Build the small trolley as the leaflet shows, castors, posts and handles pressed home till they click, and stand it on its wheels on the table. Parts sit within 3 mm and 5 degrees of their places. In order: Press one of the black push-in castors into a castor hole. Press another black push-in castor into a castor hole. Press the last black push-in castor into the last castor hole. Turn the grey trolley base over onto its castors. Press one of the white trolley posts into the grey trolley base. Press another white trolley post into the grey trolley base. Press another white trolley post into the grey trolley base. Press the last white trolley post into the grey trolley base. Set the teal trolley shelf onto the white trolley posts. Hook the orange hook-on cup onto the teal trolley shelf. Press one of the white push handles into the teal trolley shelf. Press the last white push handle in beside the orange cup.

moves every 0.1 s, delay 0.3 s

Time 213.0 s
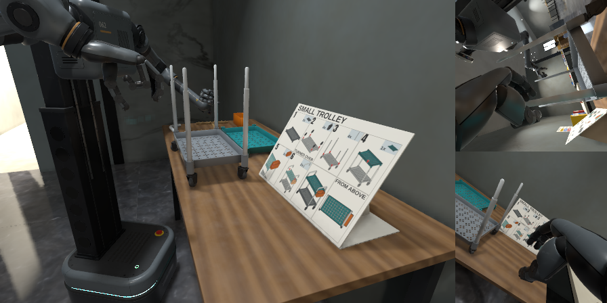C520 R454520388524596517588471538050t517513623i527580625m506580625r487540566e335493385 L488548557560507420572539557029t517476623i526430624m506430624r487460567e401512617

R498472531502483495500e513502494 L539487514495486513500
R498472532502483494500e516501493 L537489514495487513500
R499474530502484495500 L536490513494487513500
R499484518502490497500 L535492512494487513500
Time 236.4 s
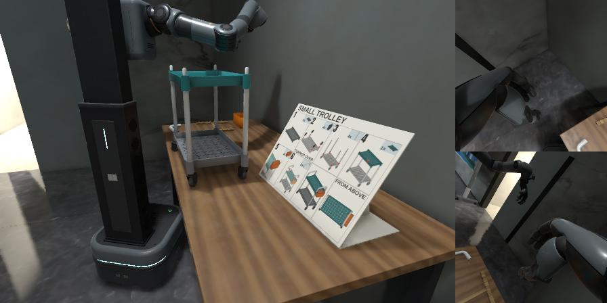C520 R504484629467591527430458558050t517513623i527580625m506580625r487540566e499481531 L378485688532592477521470407028t517475624i526431625m506431624r487459566e288468641

L500501503
hold
hold
hold
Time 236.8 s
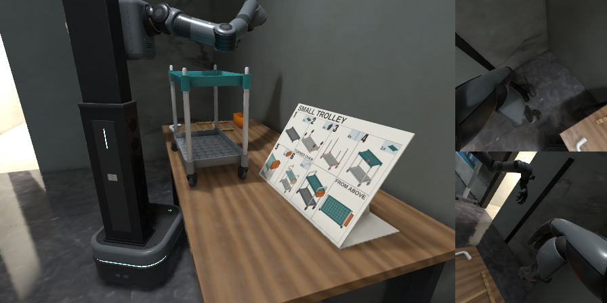C520 R504483627467590528430457558050t517513623i527580625m506580625r487540566e499481531 L377484686532592478521471407028t517475624i526431625m506431624r487459566e288468641

hold
hold
R506507514498507499500t500502500i500499500m500499500
R512514528496514498500t501507500i500497500m500497500r500500499
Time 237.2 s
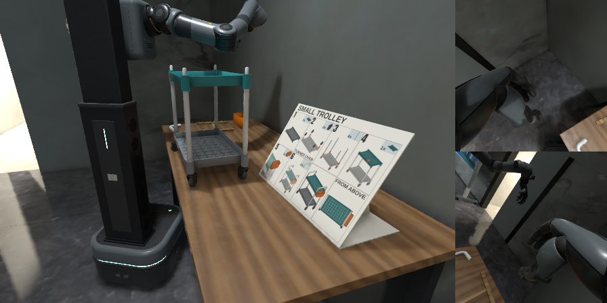C520 R504483627467590527430457558050t517513623i527580625m506580625r487540566e499481531 L377484687532592478521470407028t517475624i526431625m506431624r487459566e288468641

R514516533495517497500t500502500i500498500m500498500r500500501
R514516533495518497500t500506499i500496499m500497499r500500499e505488506
R514516532496518497500t501515497i499491498m500492498r500500498e506484507
R515516532496518497500t500502500i500497500m500496500r500500501
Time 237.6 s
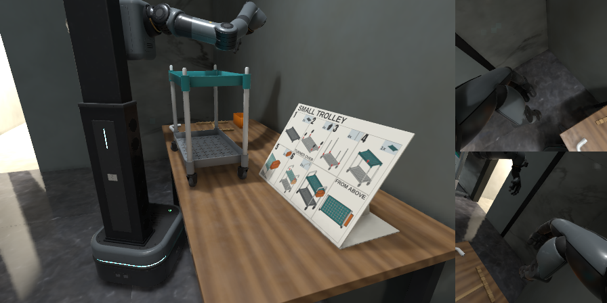C520 R507487635472592527438461568045t517517623i526578625m506578625r487540566e500480532 L378484687532592478521470407028t517475624i526431625m506431624r487459566e288468641

R515516532496518497500t500504500i500497500m500497500r500500501
R514516533496518497500t499495502i500501501m500500501
R514517534495518497500t500501500i500499500
R514517534495518497500t501508499i500496500m500496500r500500498e506472520
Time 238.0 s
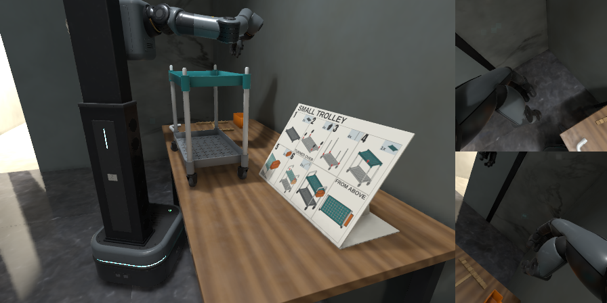C520 R514494649482595526457469585032t517525622i526572624m506573624r487540566e502473536 L377484686532592478521471407028t517475624i526431625m506431624r487459566e288468641

R514516533496518496500t500501500i500500501m500500501r500500501e505471523
R515516533496518496500t500506499i500497499m500497499r500500499
R516516532496518497500t499497501i500499500m500498500r500500501
R516515532497518497500m500498500
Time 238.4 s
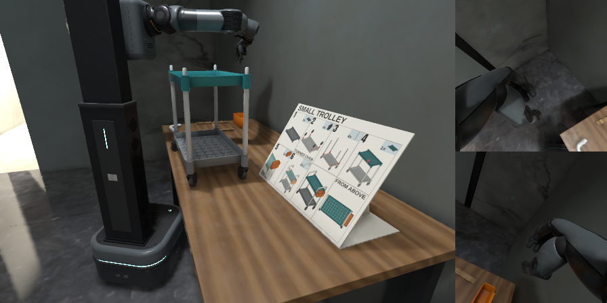C520 R520501663492597521479477595027t517528623i526570624m506571624r487540565e505464544 L378484687532592478521471407028t517475624i526431625m506431624r487459566e288468641

R513517529497518497500t500496501
R510518525496517496500
R507520518496517496500
R503522512496518496500
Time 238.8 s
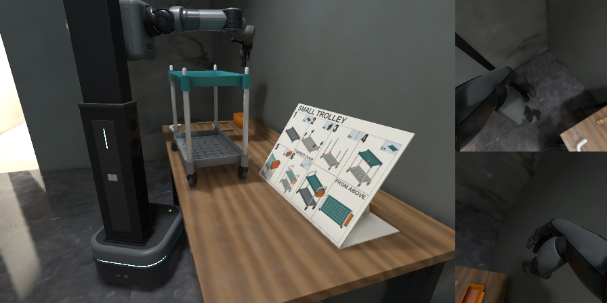C520 R526507675499599516501484599027t517526623i526569624m506569624r487540566e506462556 L377484687532592478521471407028t517475624i526431625m506431624r487459566e288468641

R499524503496518497500
R497525495495518497500
R495527488495517497500
R492529484496517497500
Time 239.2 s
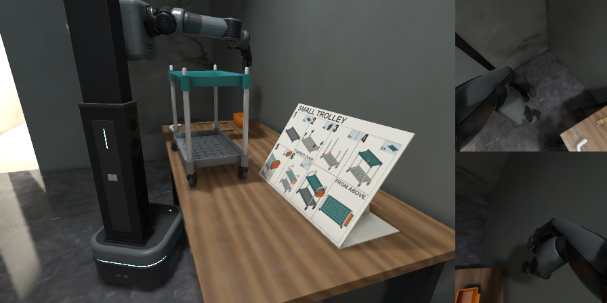C520 R530517683507599508529491595028t517525624i526569625m506569624r487540566e506470566 L377484687532592478521470407028t517475624i526431625m506431624r487459566e288468641

R491529482496517497500
R491527483496516497500
R494517490497510498500
hold
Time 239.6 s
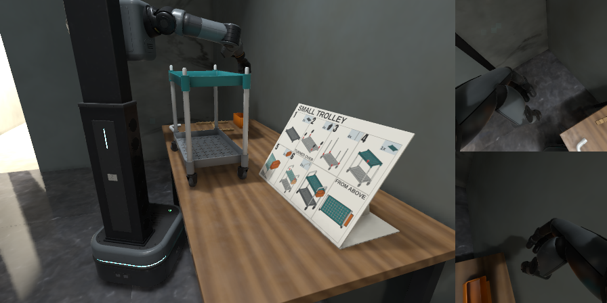C520 R527530678511599498552495585028t517525624i526569625m506569624r487540566e504476567 L378484687532592478521470407028t517475624i526431625m506431624r487459566e288468641

hold
hold
R496513491498507499500
R492525483496515498500
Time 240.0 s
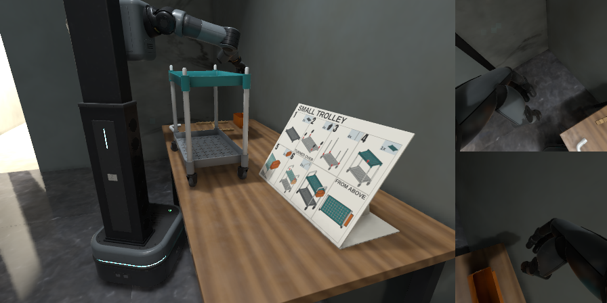C520 R525536674513599493562497578028t517525624i526569625m506569624r487540567e503480566 L377484687532592478521470407028t517475624i526431625m506431624r487459566e288468641

R490531481495518497500
R491530482494518497500
R491531481494517498500e492516508
R491531481495517498500e491516508
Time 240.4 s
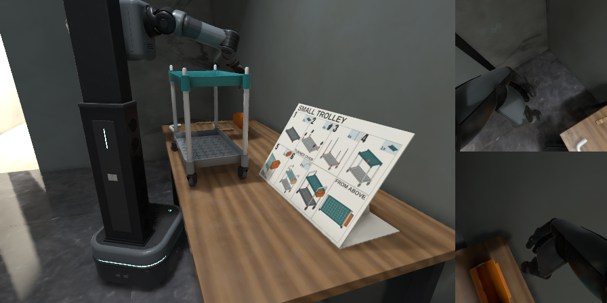C520 R524543669513598488573499569028t517525624i526569625m506569624r487540567e503483566 L377484686532592478521470407028t517475624i526431625m506431624r487459566e288468641

R491530481495517497500e490517508
R490530480495518497500
R491530481495518497500
R492529482495516498500
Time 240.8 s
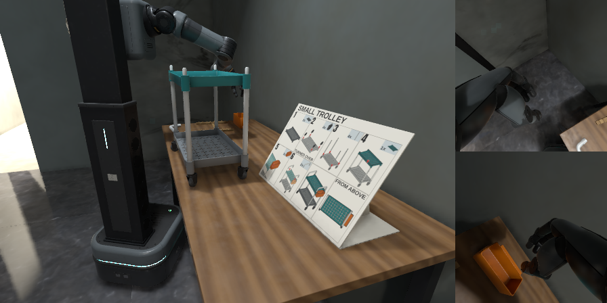C520 R520556661512597477588501548028t517525624i526569625m506569624r487540567e499490569 L377484687532592478521470407028t517475624i526431625m506431624r487459566e288468641

R495518489496510499500
R498506496
hold
hold
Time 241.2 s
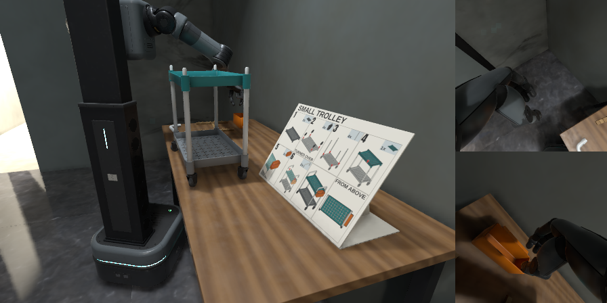C520 R516569652508594468597500524028t517525624i526569625m506569624r487540567e494499573 L377484687532592478521470407028t517475624i526431625m506431624r487459566e288468641

hold
hold
hold
R500500501
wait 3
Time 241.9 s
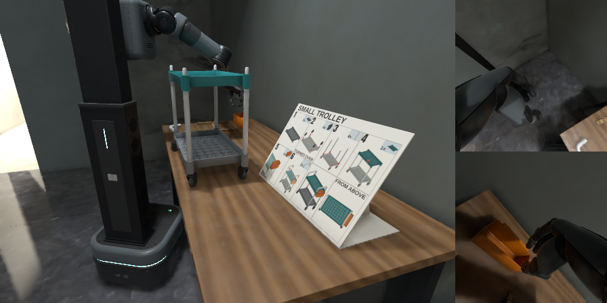C520 R516569652508594467597500523028t517525624i526569625m506569624r487540567e493500574 L377484687532592478521470407028t517475624i526431625m506431624r487459566e288468641

R500520502500499500500
R501539503
R501541503500498500500
R501534502
R500525500
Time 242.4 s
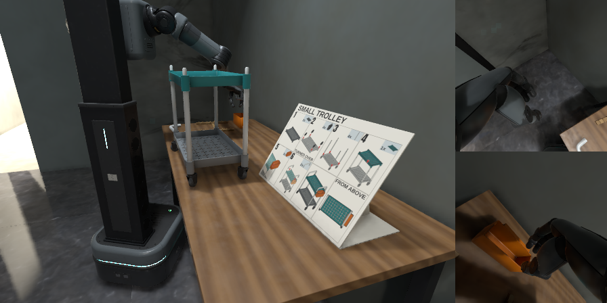C520 R516572653508594467597501524028t517525624i526569625m506569624r487540567e492501575 L377484686532592478521470407028t517475624i526431625m506431624r487459566e288468641

R500517500t500503500i500497500m500497500
R500510500t500506500i500495500m500495500e498501503
R500505500501500499500i500495500m500495500
R500502500t500505500i500495500m500495500
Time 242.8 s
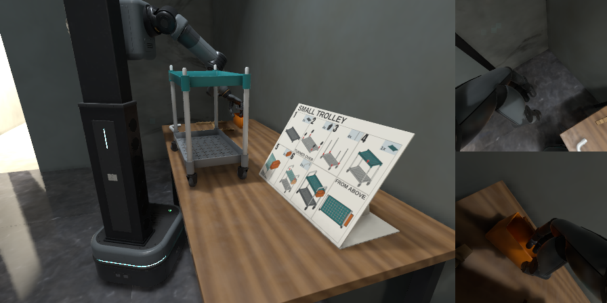C520 R516587654508594466597501525028t517525624i526569625m506569624r487540567e486506579 L378484687532592478521470407028t517475624i526431625m506431624r487459566e288468641

Rt500505500i500495500m500495500
Rt500504500i500495500m500495500
Rt500505500i499495500m500495500
Rt500505500i499495500m500495500
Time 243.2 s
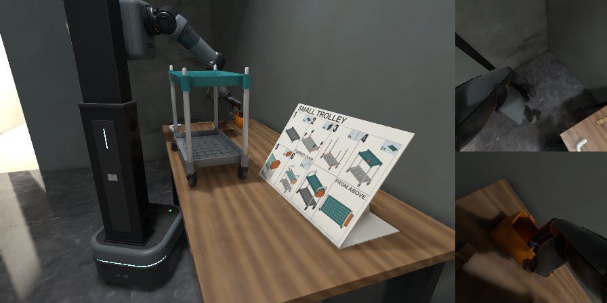C520 R516590654509594467597500525017t517530624i525563625m506563625r487540567e485507580 L377484687532592478521470407028t517475624i526431625m506431624r487459566e288468641

Rt500505500i499494500m500495500
Rt500505500i499494500m500495500
Rt500501500i500498500m500499500
Rt501514495i499493497m500494497r500500499
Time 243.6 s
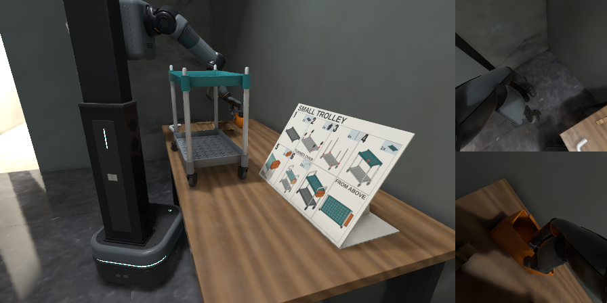C520 R516590654509594467597500525005t517536624i524557625m506557625r487540567e485507580 L377484687532592478521470407028t517475624i526431625m506431624r487459566e288468641

R500499499t504528487i499487494m500488493r500500497
R500493500t505536481i499482491m500484490
R500484500t505534481m500484490r500500497
R500469500t506534482i498480491m500482490r500500497
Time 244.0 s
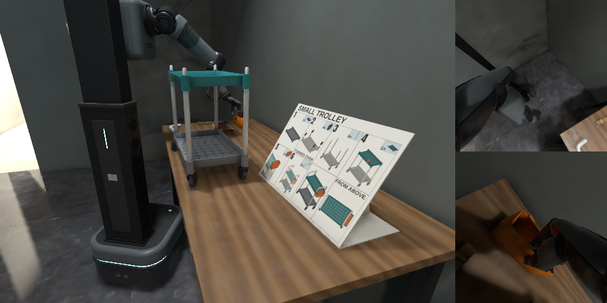C520 R516590654509594467597500525000t517538624i524554625m506554625r487540566e485507580 L377484687532592478521470407028t517475624i526431625m506431624r487459566e288468641

R500457500i498480490r500500497
R500451500r500500497
R500454500e514482493
R500470501r500501497e509487498
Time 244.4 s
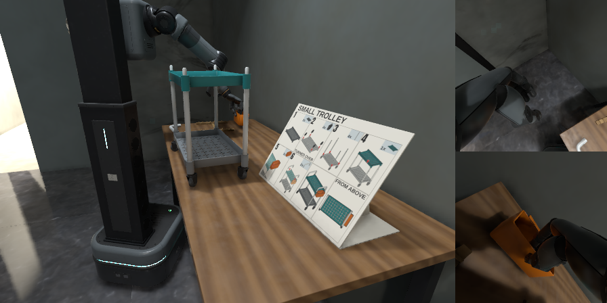C520 R516583654509594467597500526000t516541623i524554625m506554624r487540562e488505577 L378484687532592478521470407028t517475624i526431625m506431624r487459566e288468641

hold
R500499500
Rr500501499
R500496502
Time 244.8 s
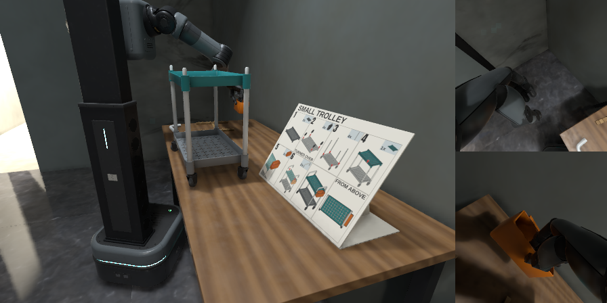C520 R516566654509594468597499526000t516541623i524554625m506553625r487541559e494498574 L377484686532592478521470407028t517475624i526431625m506431624r487459566e288468641

R499481512500496500500
R499464524500491500500
R500455530500489500500
R500453530500489500500
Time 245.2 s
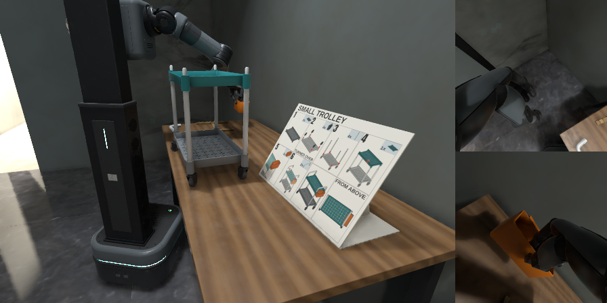C520 R516565654509594467597500525000t516541623i524554625m506553625r487542557e494498574 L378484687532592478521470407028t517475624i526431625m506431624r487459566e288468641

R499452528500489500500e505481514
R498452524500488500500e506479512
R496449518500488500500
R493448512500488501500
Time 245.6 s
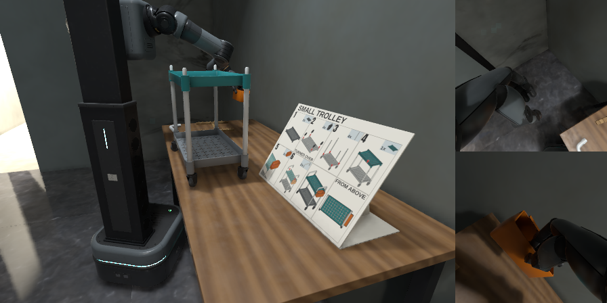C520 R516547665514594469592500539000t516541623i524554625m506553625r487542557e496492579 L377484687532592478521470407028t517475624i526431625m506431624r487459566e288468641

R490448504500487501500
R488447497500487500500
R486449489500487500500
R485450484500488500500e511475483
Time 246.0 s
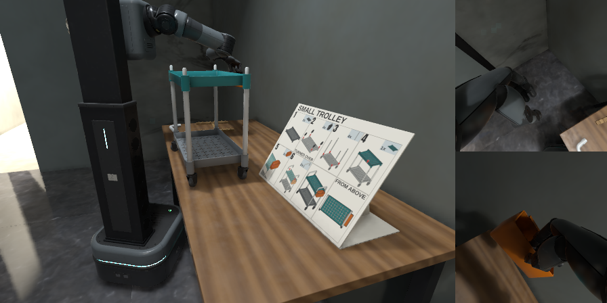C520 R514526674519594472583500555000t516541623i524554625m506553625r487542557e498484583 L378484687532592478521470407028t517475624i526431625m506431624r487459566e288468641

R484451480500488500500
R484451480500488501500
R484452479499488501500
R484452479499488500500
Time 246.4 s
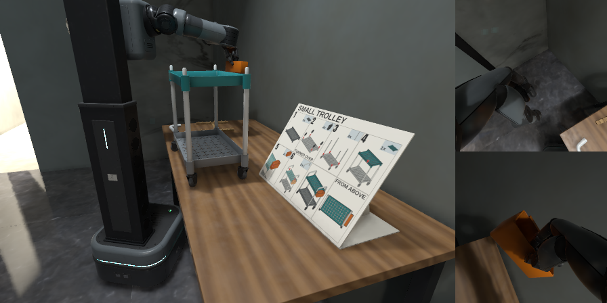C520 R509503670524594476571500571000t516541623i524554625m506553625r487542557e503474577 L377484687532592478521470407028t517475624i526431625m506431624r487459566e288468641

R484452479499488500500
R485455481500489501500e502475483
R490472488500493501500e501479487
hold
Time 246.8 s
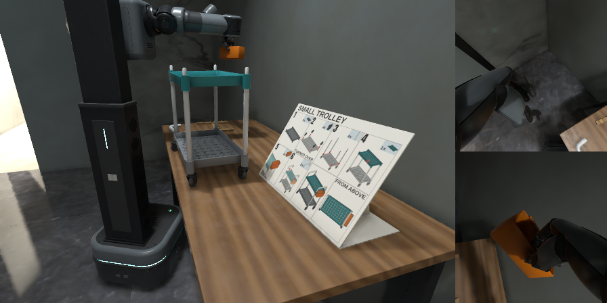C520 R502483661529594481556499583000t516541623i524554625m506553625r487542557e506464568 L378484687532592478521470407028t517475624i526431625m506431624r487459566e288468641

R500499500
hold
hold
hold
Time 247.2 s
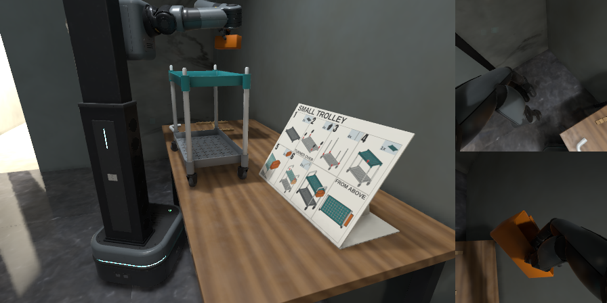C520 R497470656531594485546499589000t516541623i524554625m506553625r487542557e506457563 L377484686532592478521470407028t517475624i526431625m506431624r487459566e288468641

hold
R500499498
hold
R500500500
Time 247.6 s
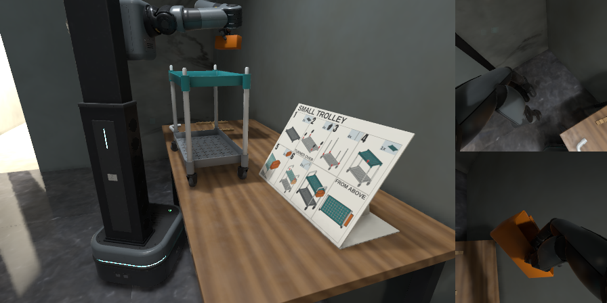C520 R498470656530594484547500588000t516541623i524554625m506553625r487542557e506457563 L378484687532592478521470407028t517475624i526431625m506431624r487459566e288468641

hold
hold
B498500500
B491500500
B481500500
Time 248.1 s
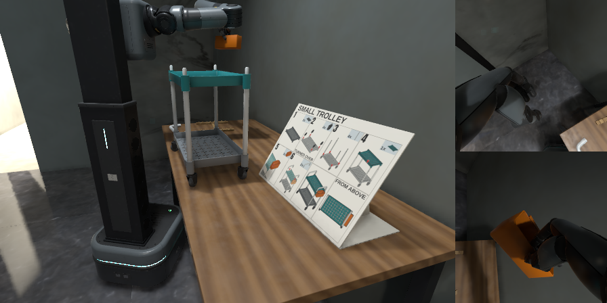C520 R498470656530594484547500588000t516541623i524554625m506553625r487542557e506457563 L378484687532592478521470407028t517475624i526431625m506431624r487459566e288468641

B470500500
B461500500
B453500499
B446500499
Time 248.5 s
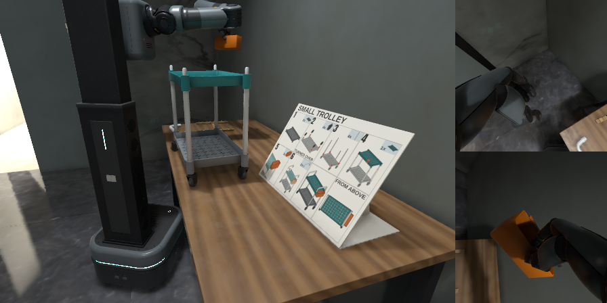C520 R497471653530594484547500588000t516541623i524554625m506553625r487542557e506457559 L377485684532592478521470407028t517475624i526431625m506431624r487459566e287468637

Rt507533482m500482489r500501499 B440500499
B435500500
B433500500
B432500500
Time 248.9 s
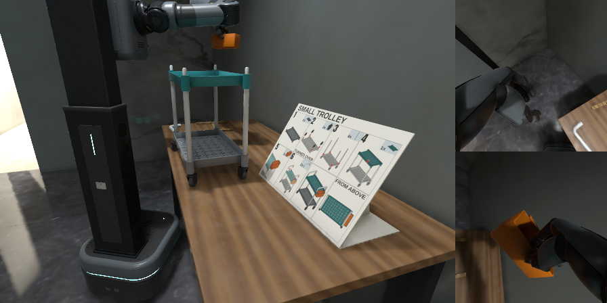C520 R494470632530594484547500588000t516541623i524554625m506553625r487542557e502457540 L374484663532592478521470407028t517475624i526431625m506431624r487459566e284468618

B432500499
B435500499
B439500499
B443500500
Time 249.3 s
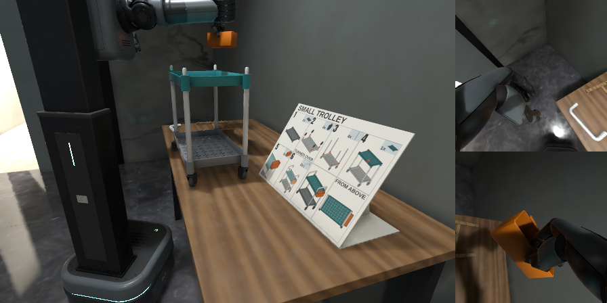C520 R489470604530594484547500588000t517541623i524554625m506553624r486543556e497457511 L369484635532592478521470407028t517475624i526431625m506431624r487459566e279468590

B449500500
B458500500
B467500500
B476500500
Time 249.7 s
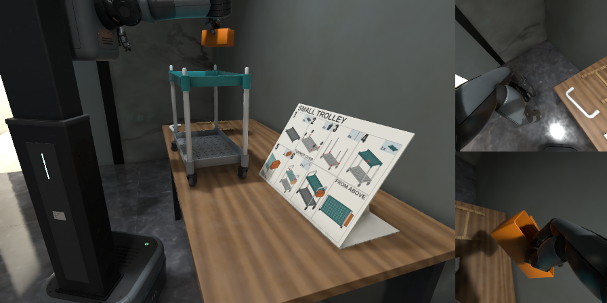C520 R484470577530594484547500588000t517541623i524554625m506553624r486543556e493457485 L364484608532592478521471407028t517475624i526431625m506431624r487459566e274468563

B486500500
B495500499
B500500494
B501500485
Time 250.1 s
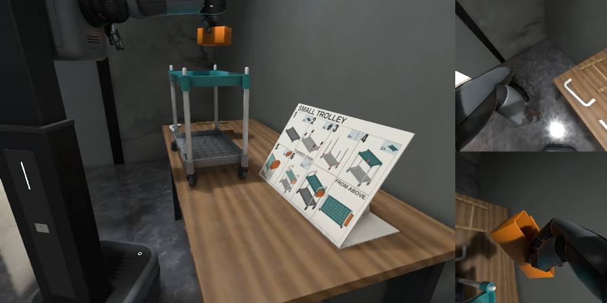C520 R481470561530594485547499588000t517541623i524554625m506553624r486543556e490457470 L361484593532592478521471407028t517475624i526431625m506431624r487459566e272468548

B500500475
R501499497 B500500466
R502499496 L502498497 B500500458
B500500450
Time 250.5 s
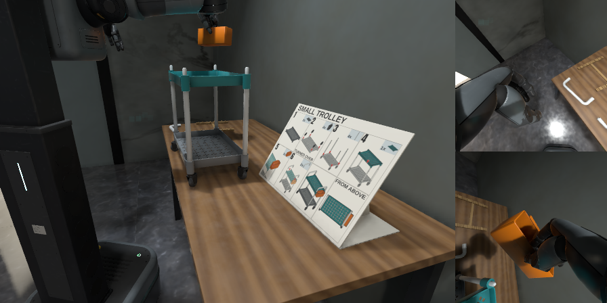C520 R482470560530594484548500588000t517541623i524554625m506553624r486543556e490457466 L362484592532592478520470407028t517475624i526431625m506431624r487459566e273468549

B500500444
R500500500 B500500438
R500500499500501500500 B500500433
L501500498 B500500427
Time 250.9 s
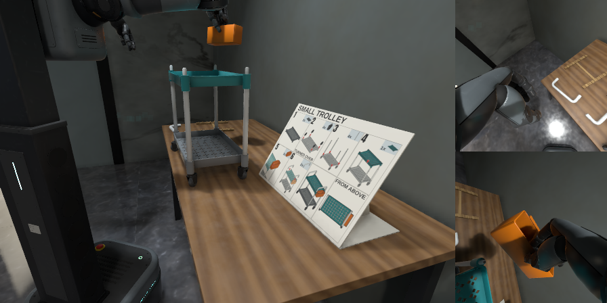C520 R495470543528594480559500581000t517541623i524554625m506553624r486543556e490457450 L380484590529592474508470405028t517475624i526431625m506431624r487459566e285468558

B500500423
B500500420
R500499499 B500500418
B500500417
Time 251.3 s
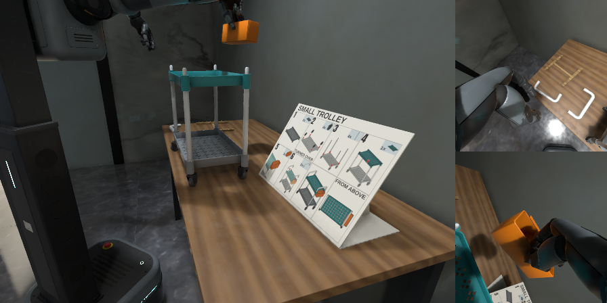C520 R508470518524594475572500569000t517541623i524554625m506553624r486543556e487456424 L403484585524592469492470405028t517475624i526431625m506431624r487459566e307468571

B500500416
B500500417
B500500419
B500500422
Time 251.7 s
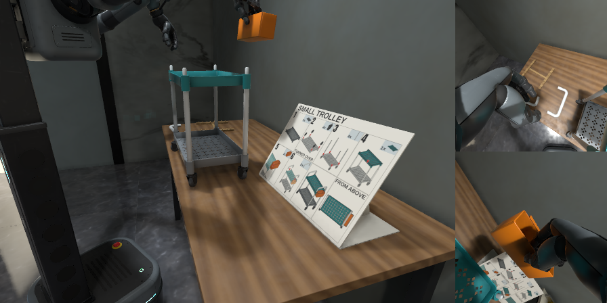C520 R520470476516594470588500547000t517541623i524554625m506553624r486543556e476456394 L437484568515592464466470411028t517475624i526431625m506431624r487459566e337468580

B500500425
B500500431
R499500501 B500500437
L499499501 B500500442
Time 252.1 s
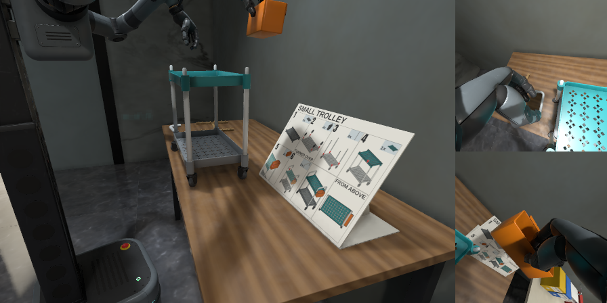C520 R521470436508594467597500524000t517541623i524554625m506553624r486543556e458456367 L463484546505592461446470421028t517475624i526431625m506431624r487459566e368468581

B500500449
R500499501 B500500457
L499500501 B500500465
L499500502 B500500474
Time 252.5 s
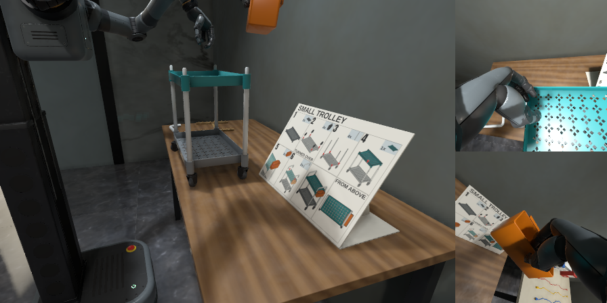C520 R514470405502594466600500505000t517541623i524554625m506553624r486543556e439457350 L478484524498592461432470433028t517475624i526431625m506431624r487459566e393468577

B500500482
R500499503 L499500502 B500500492
hold
hold
